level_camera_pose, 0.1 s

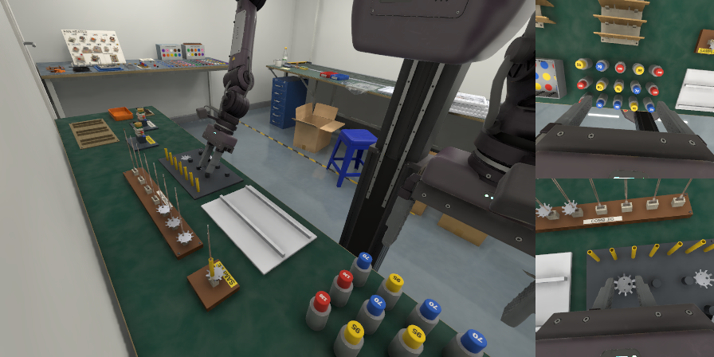R -167 390 654, -40 85 -34, -65 0 76, 35. L 208 214 168, 0 100 0, -65 0 76, 110. Base. Camera 430, 3 54 84, 100 -6 0
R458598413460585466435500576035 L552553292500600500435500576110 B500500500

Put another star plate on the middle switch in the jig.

R455588408460585466435500576022
